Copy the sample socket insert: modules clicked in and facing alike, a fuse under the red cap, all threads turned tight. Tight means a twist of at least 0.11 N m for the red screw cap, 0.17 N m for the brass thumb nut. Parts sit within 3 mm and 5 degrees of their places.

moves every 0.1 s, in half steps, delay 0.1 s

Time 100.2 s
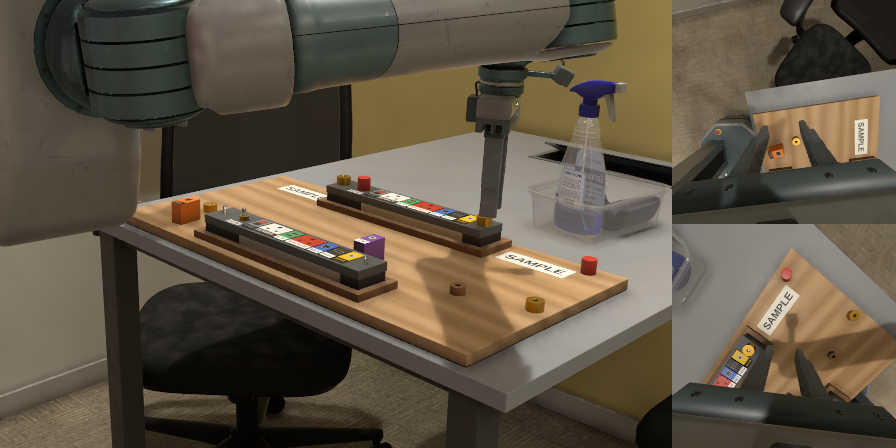C518 R567597577499600500475499403040e560518493 L427584650500600500571500570056e342525646

R659522466500482497500
R634542472501486499500
R606562479500490497500
R569568486500494497500
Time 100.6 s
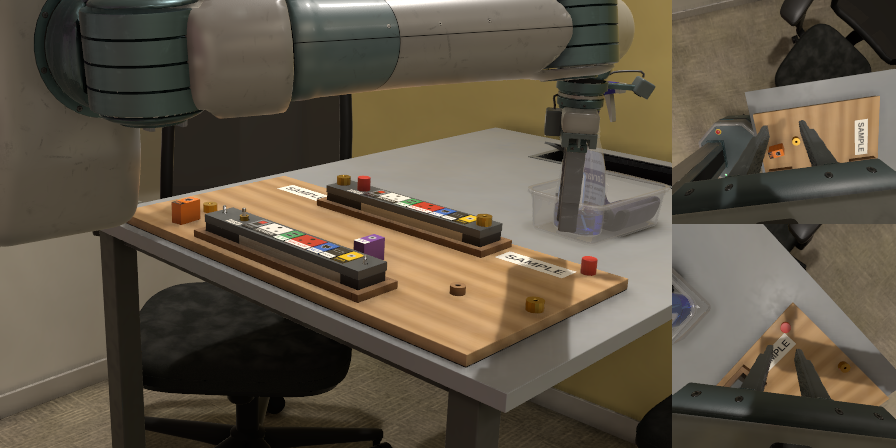C518 R591603572499600500483500401040e560524493 L427584650500600500571500570056e342525646

R536556492
R513536496
hold
hold
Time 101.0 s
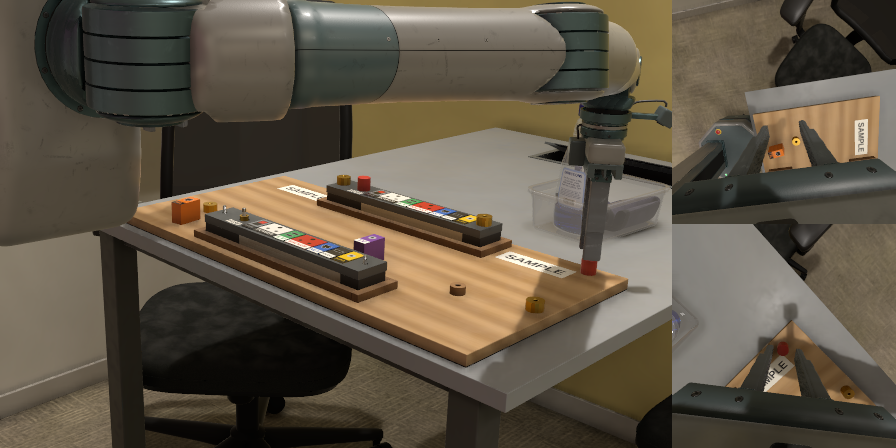C518 R596611571500600499485499401040e559529495 L427584650500600500571500570056e342525646

hold
hold
hold
R501514501
R504528502503500500500
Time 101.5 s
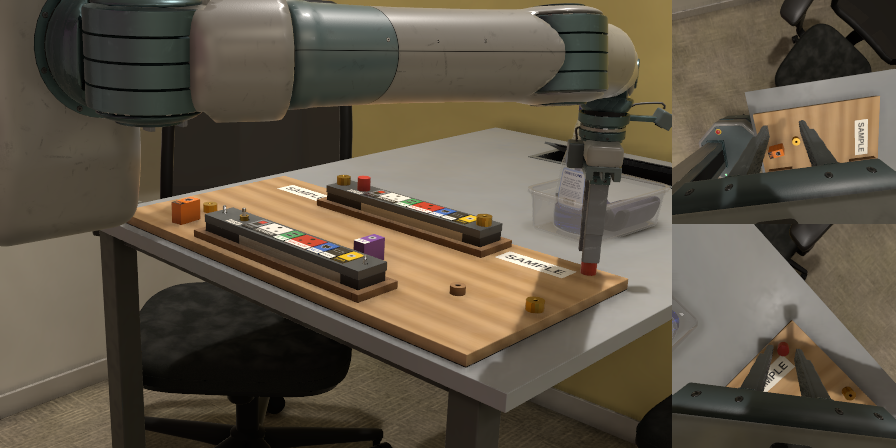C518 R596611571500600500485500401040e559529495 L427584650500600500571500570056e342525646

R503532500
R501522499
hold
R499500499500500500476
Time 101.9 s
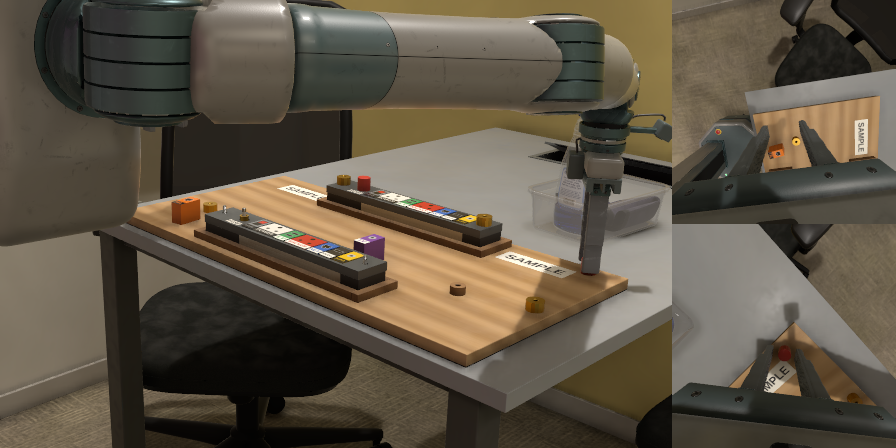C518 R596616572500600500485500401040e559532496 L427584650500600500571500570056e342525646

R499498499
hold
hold
R497496497500498500493
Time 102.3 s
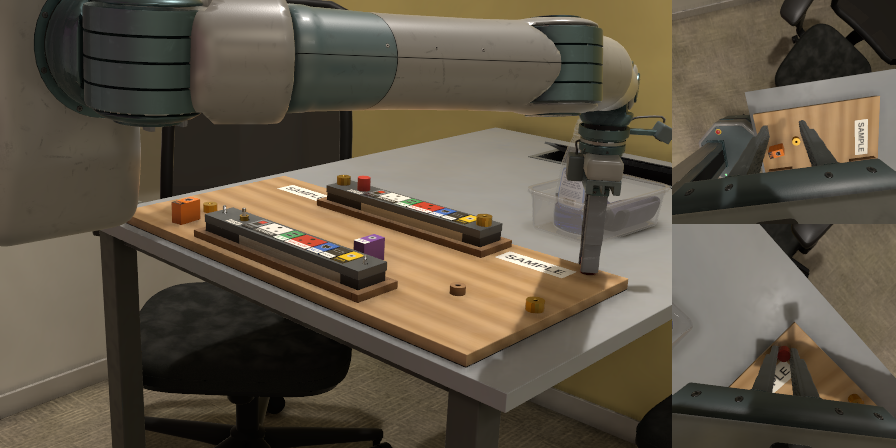C518 R596616572500600500485500401022e559532496 L427584650500600500571500570056e342525646

R486484499500494500504
R467466503500486500500
R436434510500470500500e508452485
R402408517500454500500e506434486
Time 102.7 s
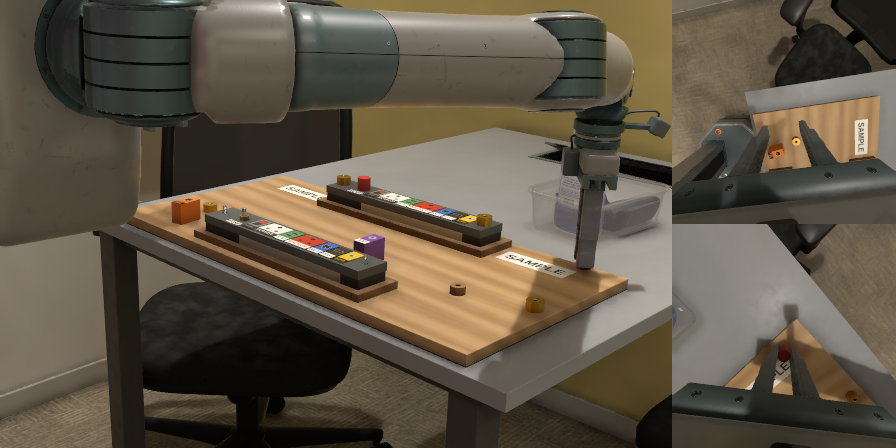C518 R592612573500600500492500400022e560529494 L427584650500600500571500570056e342524646

R367398524500434500500
R344408528500422503500
R331436532500414503500
R329462532500410503500
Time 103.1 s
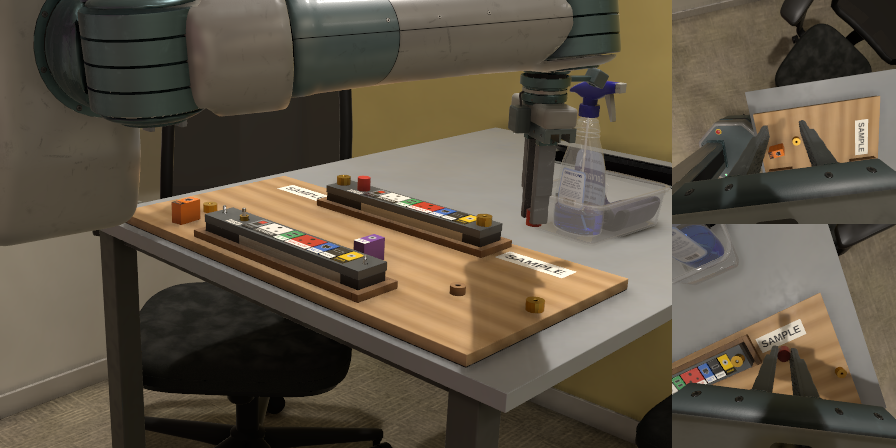C518 R569597578501600501532501405022e560518493 L427584650500600500571500570056e342524646

R326484531499408501500
R326494531499408501500
R324498533499408501500
R327498533501408501500e464496571
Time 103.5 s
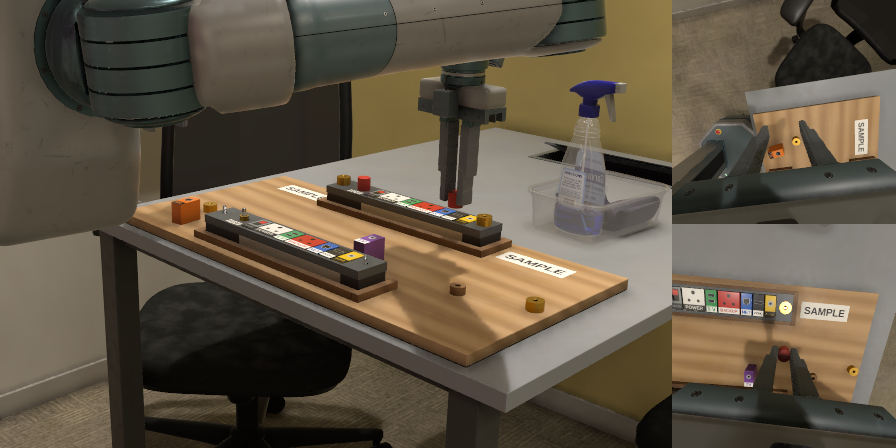C518 R540595583500600500576500434022e557516500 L427584650500600500571500570056e342524646

R327498533501410501500
R327498533501410501500
R327498533499410501500
R327500533499410501500
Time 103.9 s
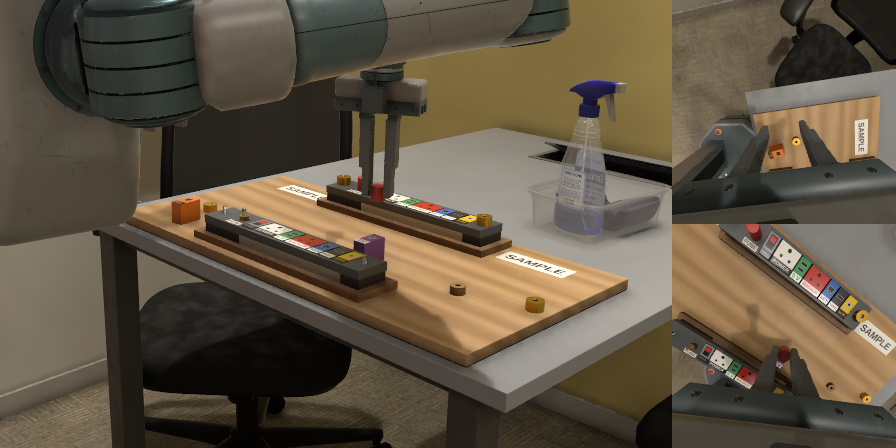C518 R511595589500600500598500481022e549515514 L427584650500600500571500570056e342524646

R329498532500410500500
R329498532501410501500
R337498529501416501500
R350500526500426500500
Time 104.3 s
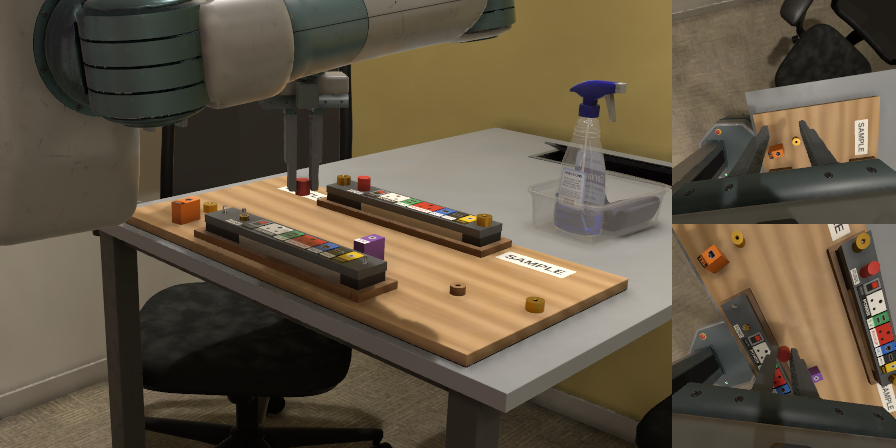C518 R483595595500600500594500533022e536516530 L427584650500600500571500570056e342524646

R380508520500442500500
R411516516501458501500
R449524509501476501500
R476526503501488501500
